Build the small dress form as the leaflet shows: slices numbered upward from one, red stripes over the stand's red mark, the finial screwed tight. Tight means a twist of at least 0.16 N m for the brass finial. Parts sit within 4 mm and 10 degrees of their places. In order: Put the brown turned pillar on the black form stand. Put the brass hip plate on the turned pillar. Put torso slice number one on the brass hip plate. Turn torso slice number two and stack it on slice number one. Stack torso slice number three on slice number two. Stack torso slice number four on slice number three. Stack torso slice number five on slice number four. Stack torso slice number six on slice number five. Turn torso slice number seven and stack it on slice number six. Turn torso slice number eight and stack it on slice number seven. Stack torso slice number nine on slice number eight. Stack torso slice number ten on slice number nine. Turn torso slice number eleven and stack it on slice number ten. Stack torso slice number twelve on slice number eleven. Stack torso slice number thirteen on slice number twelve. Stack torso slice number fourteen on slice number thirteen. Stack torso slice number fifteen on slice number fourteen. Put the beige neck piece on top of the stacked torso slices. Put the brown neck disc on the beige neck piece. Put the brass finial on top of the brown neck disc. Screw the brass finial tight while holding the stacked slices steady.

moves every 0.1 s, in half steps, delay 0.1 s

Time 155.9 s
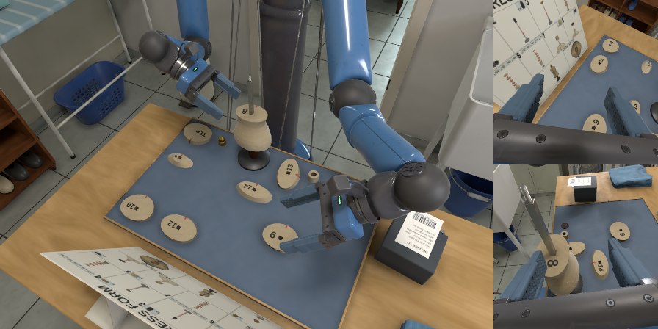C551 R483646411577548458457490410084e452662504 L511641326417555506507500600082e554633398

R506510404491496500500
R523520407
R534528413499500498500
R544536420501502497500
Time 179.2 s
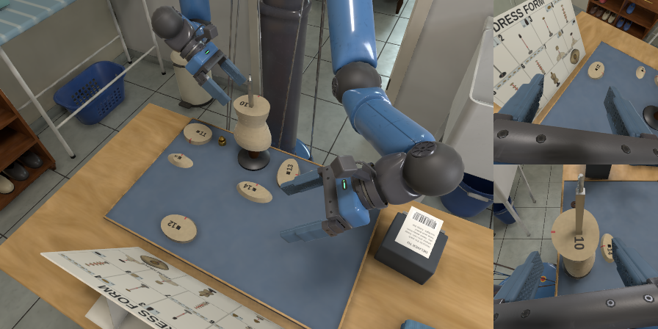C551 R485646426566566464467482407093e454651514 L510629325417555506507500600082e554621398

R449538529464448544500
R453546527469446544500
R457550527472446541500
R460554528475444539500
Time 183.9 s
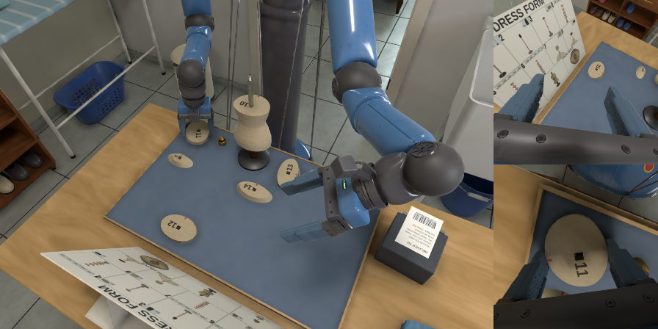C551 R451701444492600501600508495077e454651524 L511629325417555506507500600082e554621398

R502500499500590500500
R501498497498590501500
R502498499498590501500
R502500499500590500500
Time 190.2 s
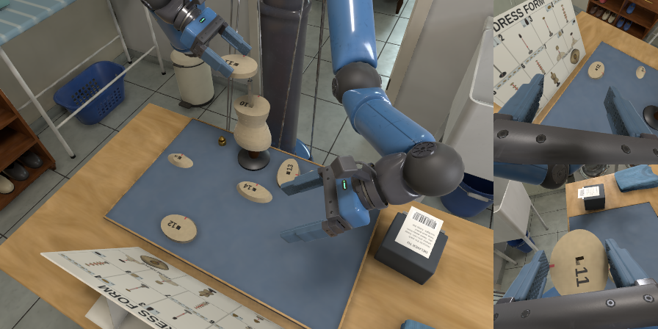C551 R493619419575555463453504412077e453648492 L511630325417555506507500600082e554621398

R513518501
R503506501502500499500
hold
hold
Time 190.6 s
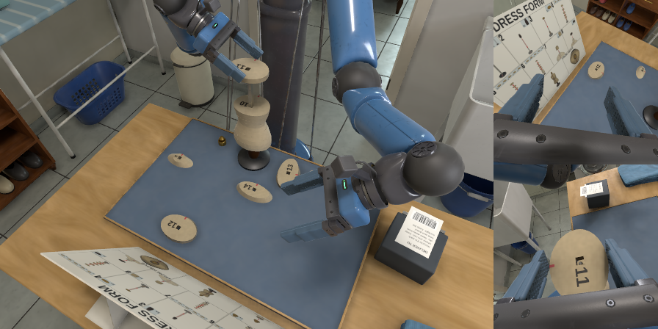C551 R498622419575556464452508413077e454648493 L510629325417555506507500600082e554621398

R504504500
R506508499
R504518500
R501526502
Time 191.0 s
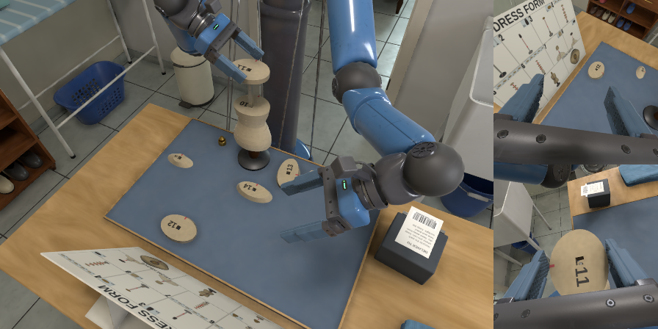C551 R499623418575556464452508413077e454648494 L511630325417555506507500600082e554621398

R499528503
R498532501
R498550501
R500566500
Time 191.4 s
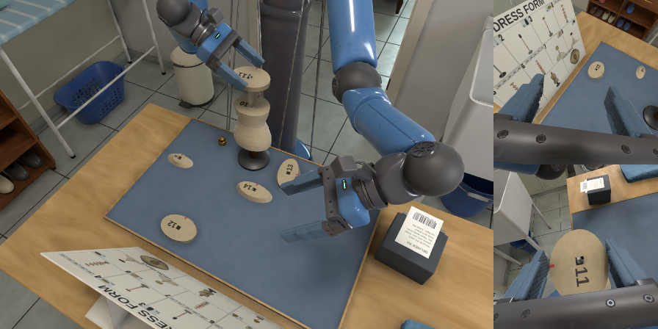C551 R499629419575556464452508413077e454650499 L510629325417555506507500600082e554621398

R500570500
R499562503
R499546503
R498528501500500500516
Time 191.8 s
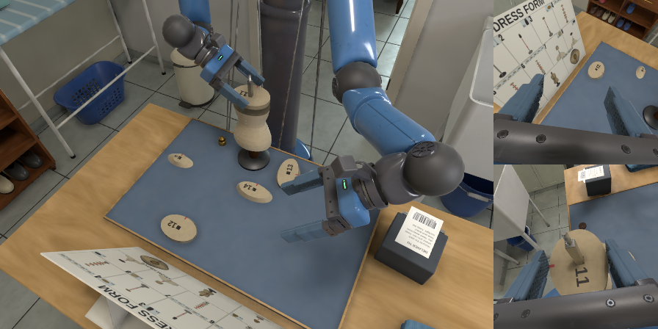C551 R499644419575556464452508413077e454651509 L511629325417555506507500600082e554621398

R498512501
hold
hold
hold
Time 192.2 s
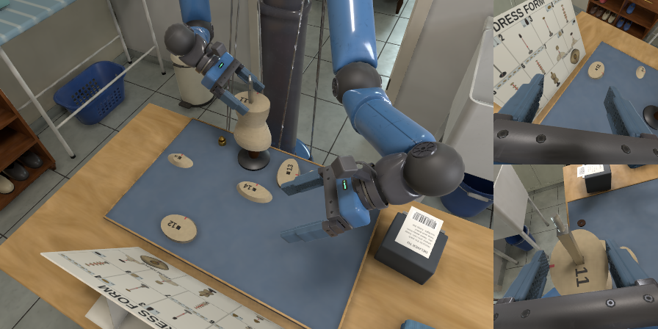C551 R499648419575556464452508413084e454651511 L511630325417555506507500600082e554621398

hold
hold
R502500499
hold
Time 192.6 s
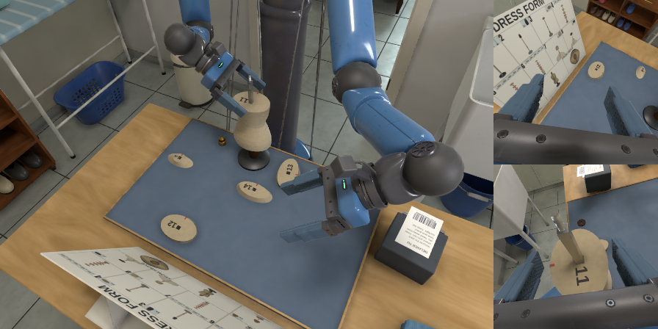C551 R499647419575556464452508413093e454651511 L510629325417555506507500600082e554621398

hold
hold
R484486509
R470474515
R464470518
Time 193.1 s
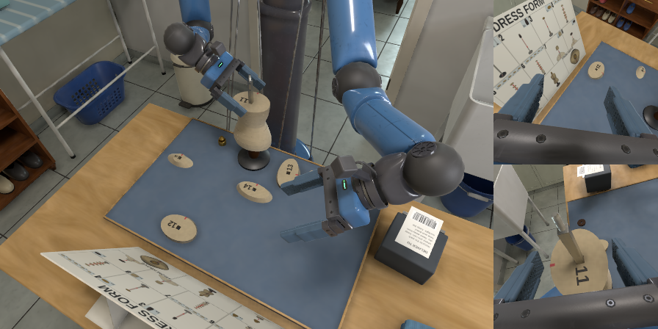C551 R497646419575556464452508413093e454651511 L511630325417555506507500600082e554621398

R459472511
R452478486501502502500
R448488455501504502464
R445500432501504502500
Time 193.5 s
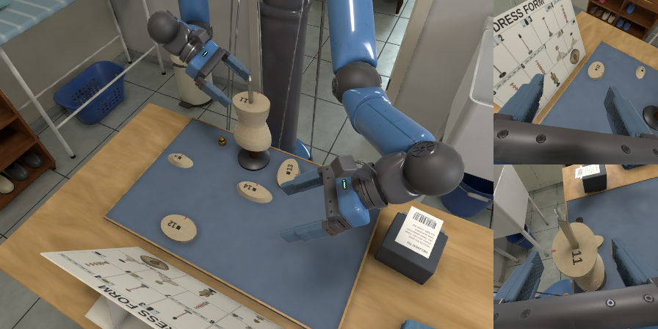C551 R488641420574556464451508413093e453651508 L511629326417555506507500600082e554621398

R443508418
R444514415497500503500
R446518415495500504500
R446524416493500503500
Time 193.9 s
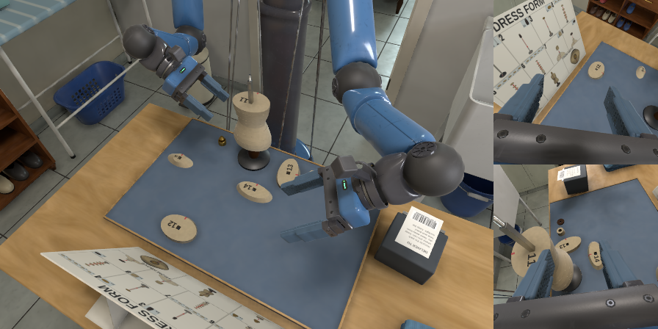C551 R476642404573557463450507413057e449648493 L511630325417555506507500600082e554621398

R447528418489498505500
R449532417488498507500
R449538417488498507500
R450544419490500507500
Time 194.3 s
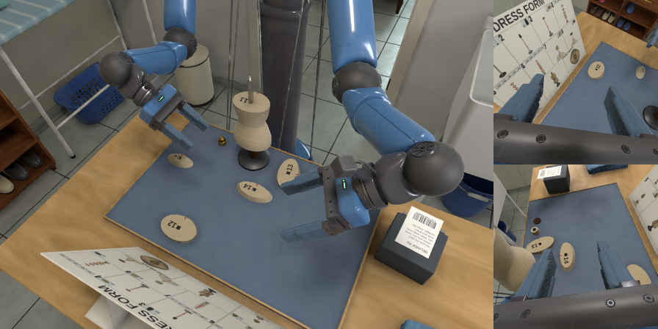C551 R464648385572557460452500412057e443643480 L510629325417555506507500600082e554621398

R451546421491500508500
R453546422492502512500
R457544425495504513500
R466532441498506510500
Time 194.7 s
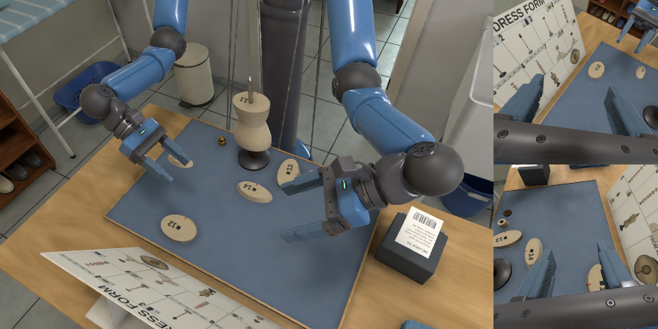C551 R453658368569558457453491412057e438635468 L510630325417555506507500600082e554621398

R476520460499506507500
R489510481500504504500
L501498502
hold
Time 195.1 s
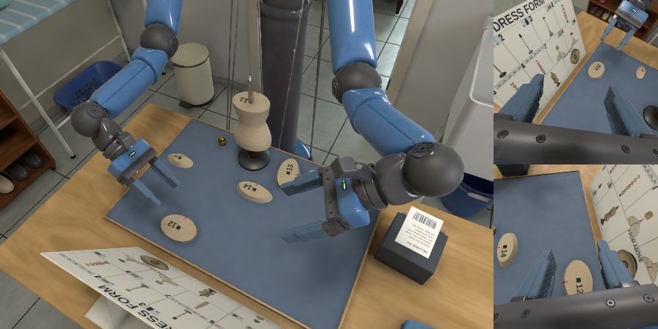C551 R448663358565561455451488414057e435629461 L510630325417555506507500600082e554621398

hold
hold
R500508500e500506500 L500508500e500508500
R500520500e500520500 L500520500e500520500
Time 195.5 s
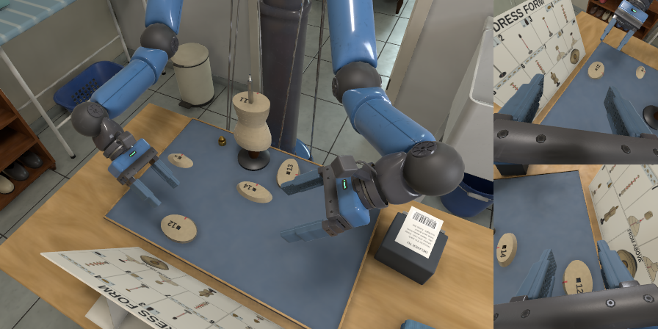C551 R448663358565561454451488414057e435629461 L511629325417555506507500600082e554621398

R500534500e500534500 L500534500e500534500
R500544500e500540500 L500546500e501542502
R500552500e500540500 L500552500e499544503
R500546500e500540500 L500546500e501542502
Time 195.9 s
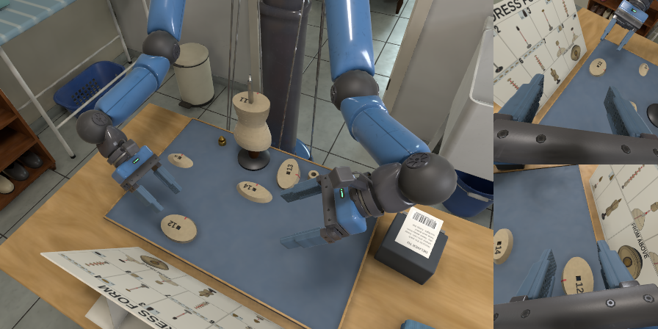C551 R448670358564561454451488414057e435635461 L511637325417555506507500600082e554628398

R500538500e500540500 L501538502e500540500
R500536500e500540500 L501536502e500540500
R500538500e500540500 L501540502e500540500
R500538500e500540500 L500538500e500540500
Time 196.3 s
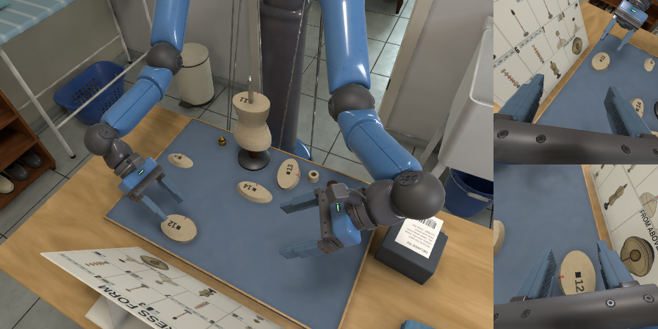C551 R448680358565561454450488414057e435644461 L511646325417555506507500600082e554637398

R500538500e500540500 L500540500e500540500
R500538500e500540500 L500538500e500540500
R501536502e500542500 L500536500e500540500
R501528502e500542500 L500528500e501538497
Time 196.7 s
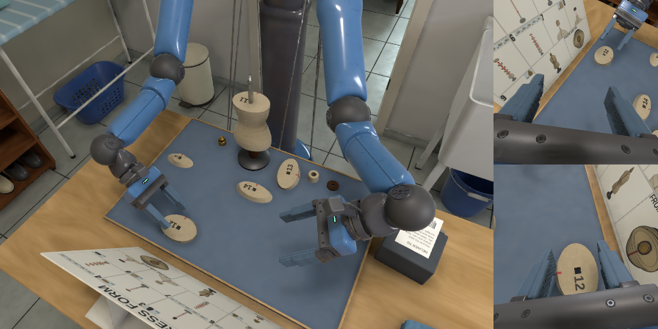C551 R448689358564561454450488414057e435653461 L511655325417555506507500600082e554646398

R500516500e500528500 L499514503e499524498
R500504500
L500498500
hold
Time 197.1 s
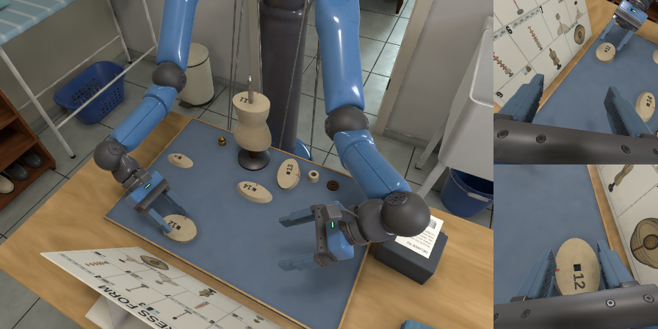C551 R448693358564561454450488414057e435659461 L510659325417555506507500600082e554651398

hold
R499502498501500502479
R493508488495500504500
R488512477490500507500
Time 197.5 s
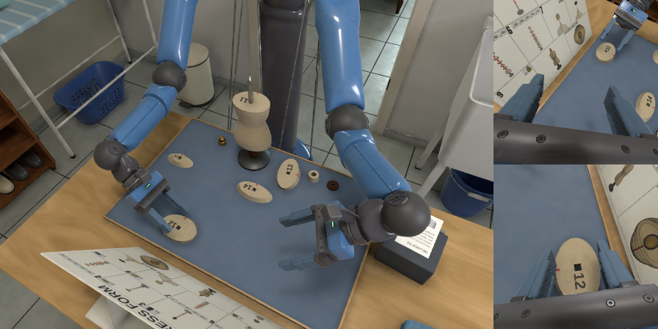C551 R448693358564562455451488414057e435659461 L511659325417555506507500600082e554651398

R488518477489500505500
R490520482491500504500
R494518492
R499514498500500500500
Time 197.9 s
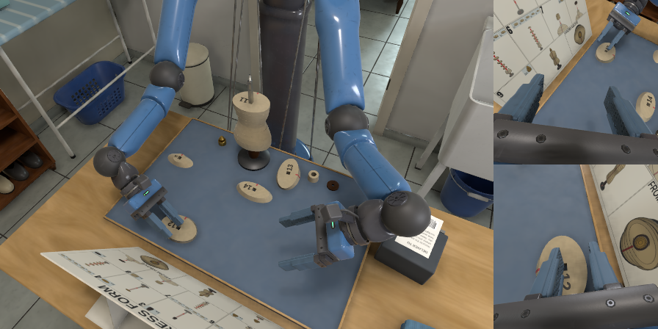C551 R446696353562561450451480415036e434656458 L511659325417555506507500600082e554651398

R502510504507500497500
R502506506513500494500
R502510504521500489500
R500512500528500484500
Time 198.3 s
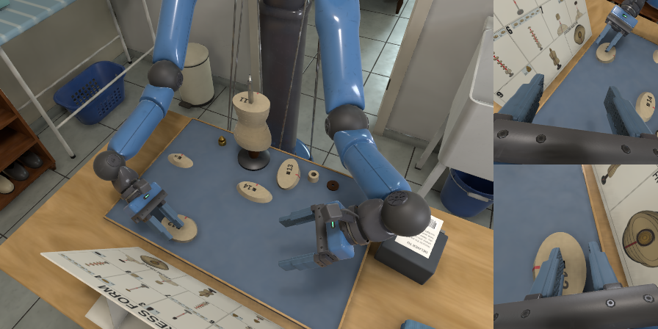C551 R446699354563561453451485414036e434654457 L511659325417555506507500600082e554651398

R500508500519500489500
hold
hold
R501502502500500500488
